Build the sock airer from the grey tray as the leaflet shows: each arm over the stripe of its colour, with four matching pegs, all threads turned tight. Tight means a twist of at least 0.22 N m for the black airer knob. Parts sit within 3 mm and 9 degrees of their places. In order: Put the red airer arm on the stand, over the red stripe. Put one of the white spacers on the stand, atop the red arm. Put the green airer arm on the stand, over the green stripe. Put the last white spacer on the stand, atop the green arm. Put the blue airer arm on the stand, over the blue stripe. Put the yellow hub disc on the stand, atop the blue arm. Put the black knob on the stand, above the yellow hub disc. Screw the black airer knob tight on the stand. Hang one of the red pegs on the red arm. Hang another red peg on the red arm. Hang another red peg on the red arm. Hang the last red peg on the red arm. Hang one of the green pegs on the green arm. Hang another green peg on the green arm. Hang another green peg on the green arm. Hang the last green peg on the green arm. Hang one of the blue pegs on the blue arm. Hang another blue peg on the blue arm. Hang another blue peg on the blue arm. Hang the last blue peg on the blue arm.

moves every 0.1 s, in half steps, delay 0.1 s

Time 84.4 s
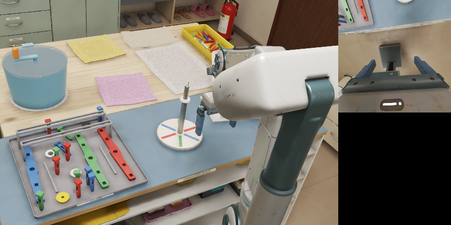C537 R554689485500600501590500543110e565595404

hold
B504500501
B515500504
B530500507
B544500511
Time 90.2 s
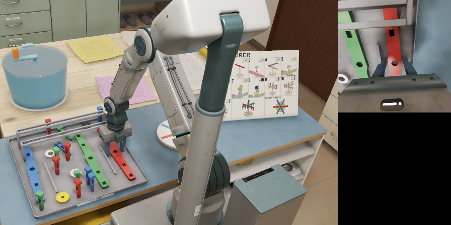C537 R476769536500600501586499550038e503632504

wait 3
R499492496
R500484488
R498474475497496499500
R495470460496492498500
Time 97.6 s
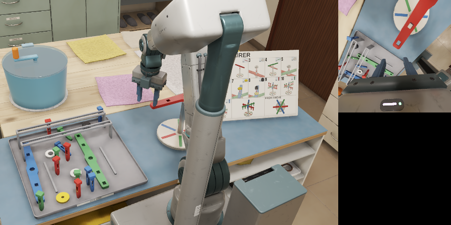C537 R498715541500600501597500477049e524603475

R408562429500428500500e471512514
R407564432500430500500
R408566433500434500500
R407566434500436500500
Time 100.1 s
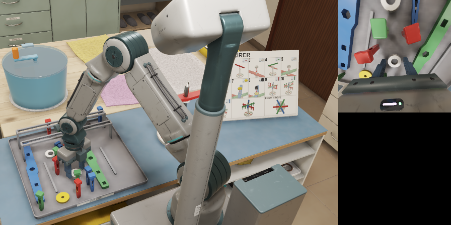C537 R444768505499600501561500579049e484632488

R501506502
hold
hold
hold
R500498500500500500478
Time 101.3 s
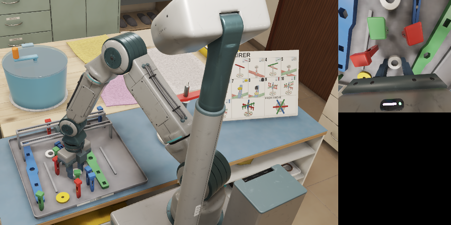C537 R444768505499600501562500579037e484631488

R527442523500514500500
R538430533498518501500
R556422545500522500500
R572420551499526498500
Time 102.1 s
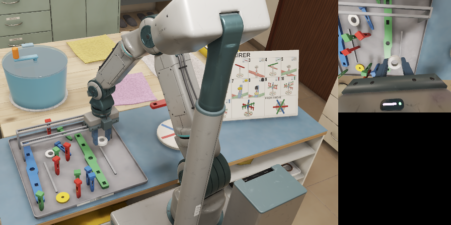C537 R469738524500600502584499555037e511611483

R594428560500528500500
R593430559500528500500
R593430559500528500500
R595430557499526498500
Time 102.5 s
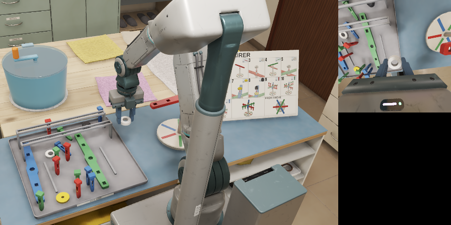C537 R489723536500600502593500537037e524605478

R596432559499526498500
R595436562500526500500
R597438564500524500500
R598442565500522500500
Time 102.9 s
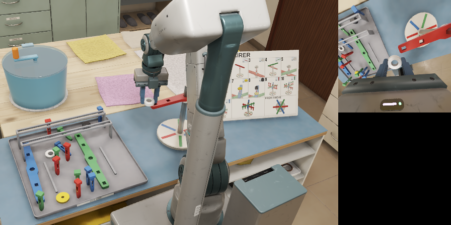C537 R509709548500600501598500519037e531603476

R598448570500518500500
R598456570500516500500
R593468568500512500500
R582480563e528518539
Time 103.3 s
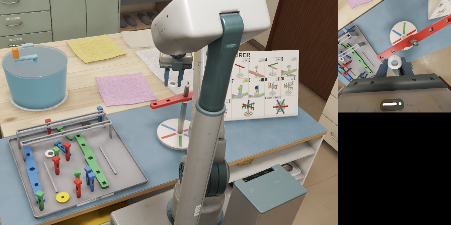C537 R527701561500600501600500508037e535604479

R564494551
R546502537
R523504521502498499500
R508500509
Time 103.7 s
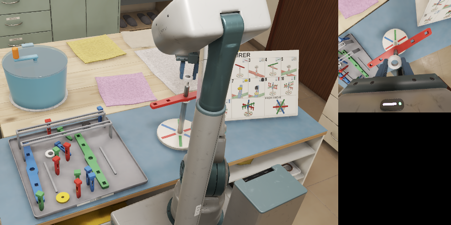C537 R539700571500600501600500508037e540608487

hold
R500500500
hold
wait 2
R500506500496500501500
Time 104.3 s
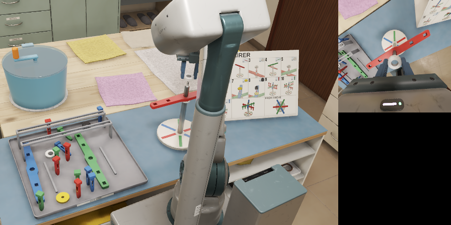C537 R539700571501600502600499508037e540608488

R499514503
R499526503496500501500
R500532500
R500532500
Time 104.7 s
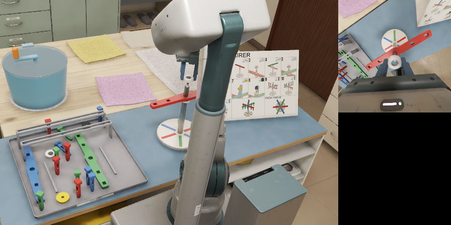C537 R539702571500600499600500508037e540609490

R500526500
R500520500
R500518500
R500518500
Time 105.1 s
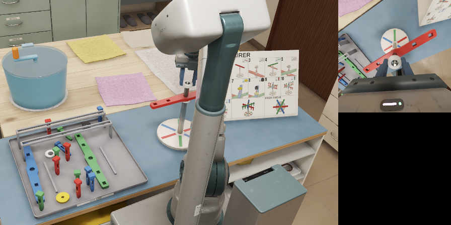C537 R539708571500600499600500508037e540611492

R500522500
R500532500
R500542500
R500542500
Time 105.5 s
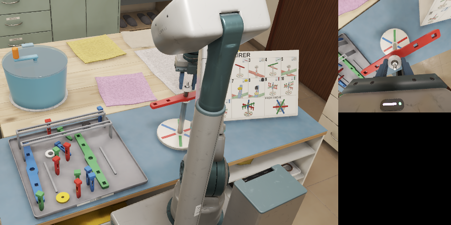C537 R539714571500600499600500508036e540613495

R500532500
R500516500
R500506500
hold
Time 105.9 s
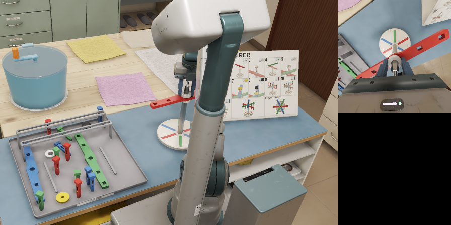C537 R539719571500600499600500508036e540614497

hold
R500502500500500500511
hold
hold
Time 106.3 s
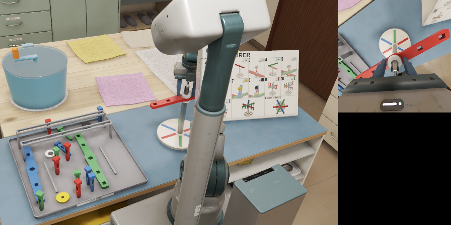C537 R539720571500600499600500508047e540614497

hold
R500500500
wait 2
R500482500
R500462500
R500440500
R499430498
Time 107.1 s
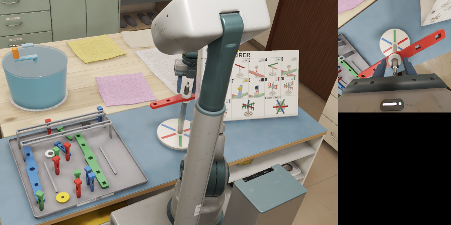C537 R539713571500600499600500508047e540612494

R498428497
R494434494
R480452487500496500500
R461472477500492500500
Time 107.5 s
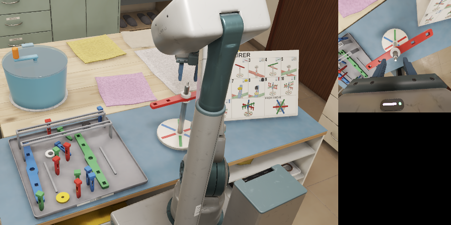C537 R539701571500600500600500508047e540609489

R435494463500488500500
R417512454500486500500
R402530445500484500500
R394544440500484500500
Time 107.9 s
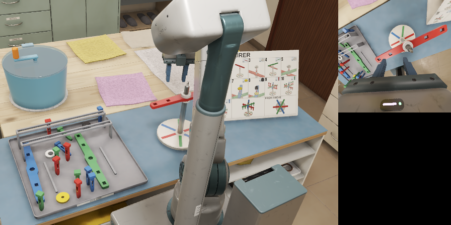C537 R525700563500600500599500517047e537606483

R391554440500482500500
R392558441500482500500
R396562444500482500500
R399566444501484502500
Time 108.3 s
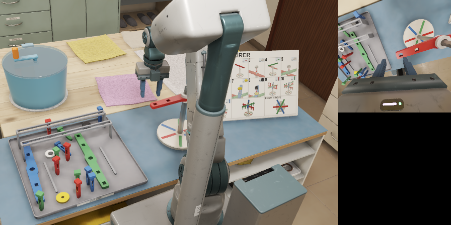C537 R502712551500600500596500529047e530605481

R399568444501484502500
R400572446501486502500
R403576446500486500500
R407582449500488500500
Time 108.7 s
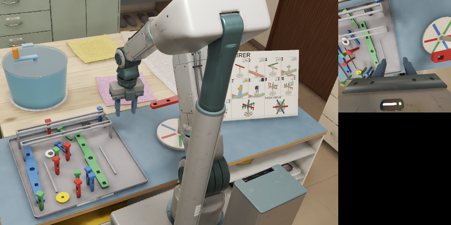C537 R479728538500600501591500540047e517610485

R412586453501488502500
R416590455501490502500
R426588460
R437582465500496500500
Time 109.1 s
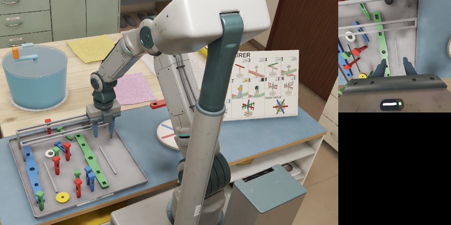C537 R461747528500600501588500547047e503619490

R455566475
R470548484
R486526493
R493510497
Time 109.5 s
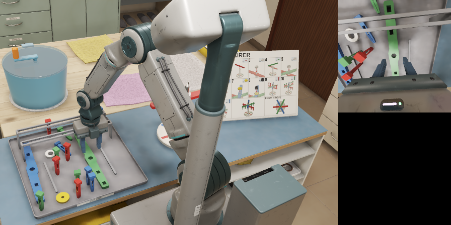C537 R455757525500600501588500548047e495625491

R500502500
hold
hold
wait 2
R500516500
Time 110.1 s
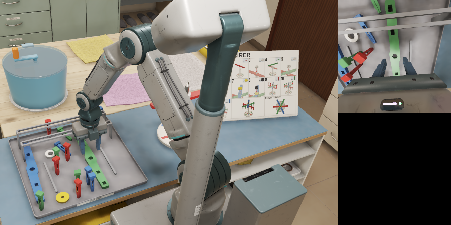C537 R454758524500600501588500548047e494626492

R501534502501500502500
R501544502
R501542502
R500534500
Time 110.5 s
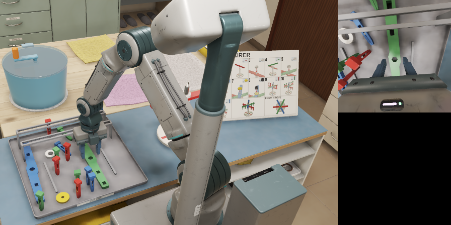C537 R454765525499600501588500548047e491631495

R500526500
R500514500
R500506500
hold
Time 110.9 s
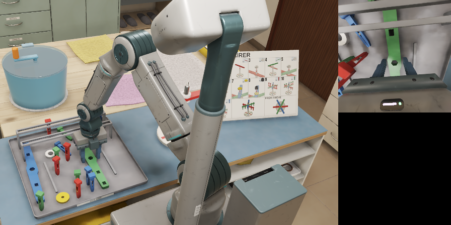C537 R454769525499600501588500548047e490633496

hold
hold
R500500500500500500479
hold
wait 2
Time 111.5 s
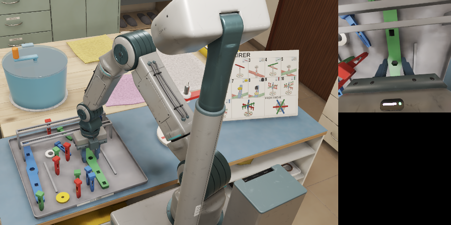C537 R454769525499600501588500548038e489634496

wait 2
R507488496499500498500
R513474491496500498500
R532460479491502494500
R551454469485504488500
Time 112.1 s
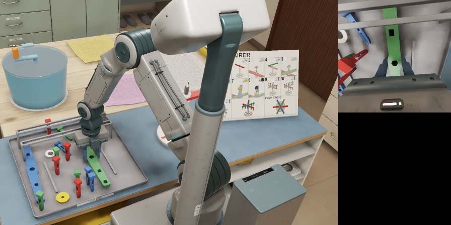C537 R457765523501600499588500547039e492630495

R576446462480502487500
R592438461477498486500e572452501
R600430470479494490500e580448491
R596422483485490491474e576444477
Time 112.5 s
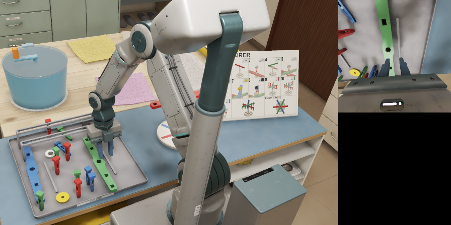C537 R475752516510598485588499548026e506620493

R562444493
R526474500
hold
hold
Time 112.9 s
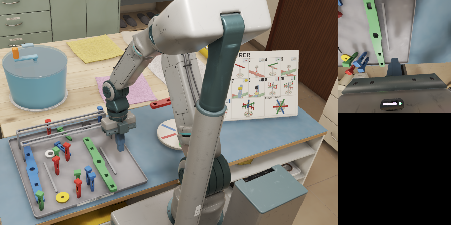C537 R482745515512598482586499551000e512615490

hold
R485510495505502504500
R466524491510504505540
R448538486515506509500
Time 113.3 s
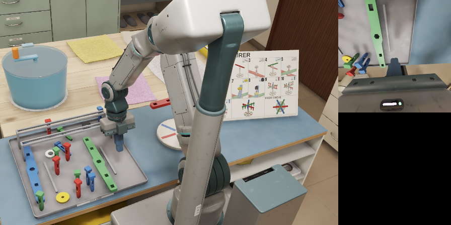C537 R481746514510598484587499550000e511615490

R437546484519506511500
R442542485518506510500
R456530488514504507500
R477516494
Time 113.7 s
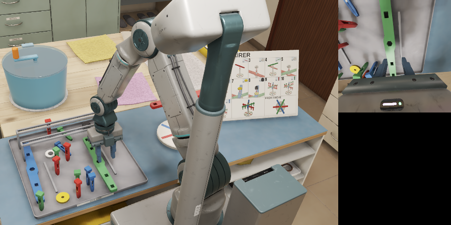C537 R468755511504600497589498546040e500619487

hold
R498500501501500502500
hold
hold
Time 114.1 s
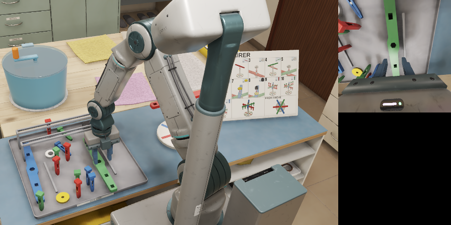C537 R467756511502600498589499546040e499619487

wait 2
R499516498
R498532497
R498542497
R498540497
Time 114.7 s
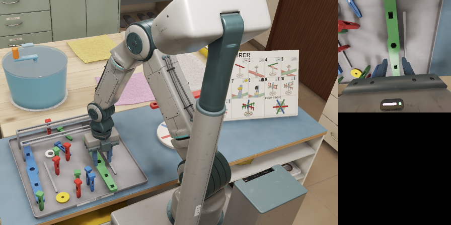C537 R467760510502600498589499546040e496623489

R501534497499500503500
R502526499
R502514499
R500504500
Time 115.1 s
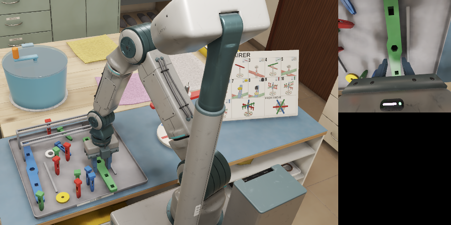C537 R467767510501600498589500546040e494626492

hold
hold
hold
R500500500500500500478
hold
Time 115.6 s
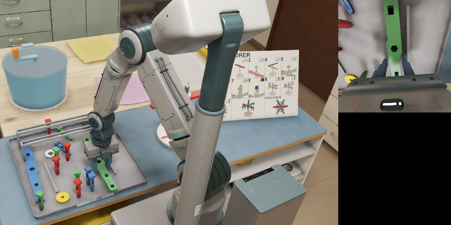C537 R467767510501600498589500546040e494626492

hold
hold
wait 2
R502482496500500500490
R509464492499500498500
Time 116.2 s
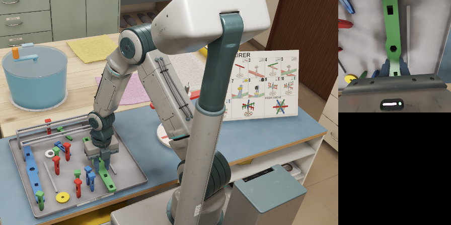C537 R467767510501600498589500546025e494625491

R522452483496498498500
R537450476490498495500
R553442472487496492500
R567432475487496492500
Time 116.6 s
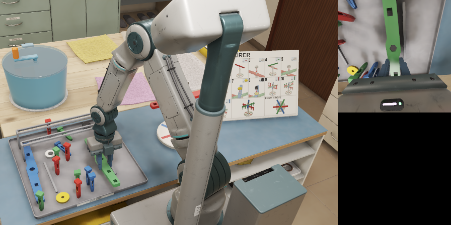C537 R472757506504600493589500546027e503617487

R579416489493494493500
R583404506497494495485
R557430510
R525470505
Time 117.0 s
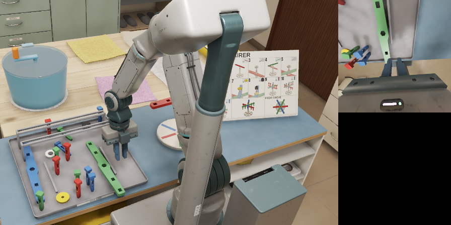C537 R486742505508599490587498550007e515608480

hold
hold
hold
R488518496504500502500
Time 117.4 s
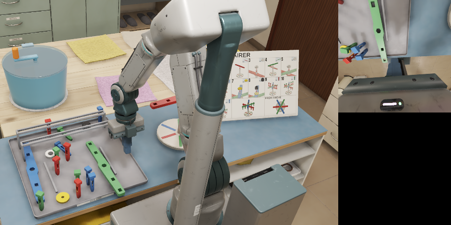C537 R489738505508599489587498550000e519606477

R471538493505500504539
R455560489508500505500
R445570488510500508500
R449564488510500508500
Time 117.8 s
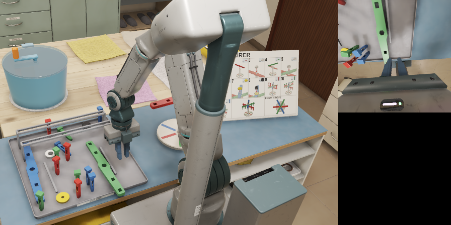C537 R482747504506600493587498550039e509611482

R463548491508500505500
R481526496504500502500
R492510498
hold
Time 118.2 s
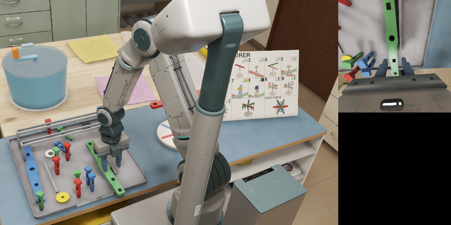C537 R475756502503600497587499550039e502615484

R500500500501500502500
hold
hold
R500498500
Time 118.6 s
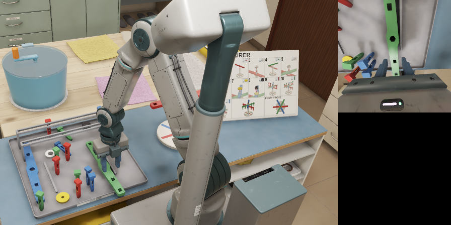C537 R475755502502600498587499550039e502615483

hold
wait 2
R499516498
R498534497
R498542497498500501500
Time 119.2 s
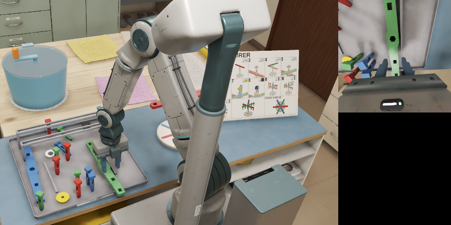C537 R475757502502600498587499550039e502616484

R498538497
R501532497
R501526497
R502514499
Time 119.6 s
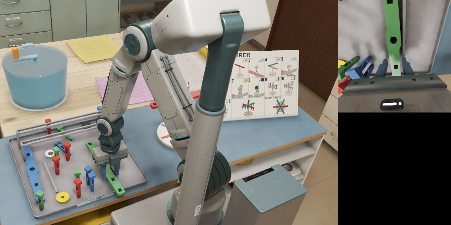C537 R475766501502600497587500550039e496622488

hold
R500500500
hold
hold
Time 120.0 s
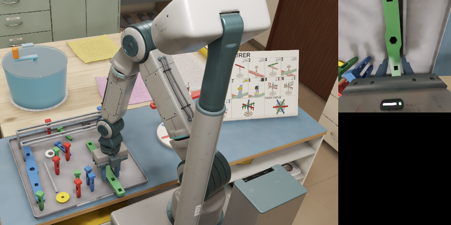C537 R475766501502600497587500550039e495623489

hold
R500500500500500500478
hold
hold
hold
